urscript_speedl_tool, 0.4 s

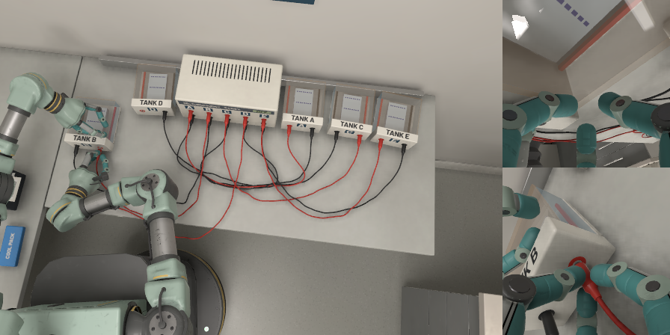R -498 1196 347, 11 48 87, -7 88 -47, 8, tips 0 -9 146, 11 7 147, -12 8 146. L -479 1154 420, 52 83 -20, 37 -1 93, 23, tips 0 20 146, 15 -8 145, -18 -10 147. Base. Camera 1242, 0 97 25, 100 0 0

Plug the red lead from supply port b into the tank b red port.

speedl(in_tool([0.002, 0.005, -0.009, 0.02, 0.00, 0.00]), a=5) # right
rq_move(226) # right
set_thumb([0.000, -0.019, 0.007]) # right
set_index([0.039, 0.015, 0.016]) # right
set_middle([-0.036, 0.015, 0.014]) # right
speedl(in_tool([-0.005, -0.001, 0.005, 0.00, 0.00, 0.00]), a=5) # left
rq_move(178) # left
set_thumb([0.000, 0.000, 0.000]) # left
set_index([0.005, -0.004, 0.000]) # left
set_middle([0.000, 0.000, 0.000]) # left
set_base([0.000, 0.000, 0.000])
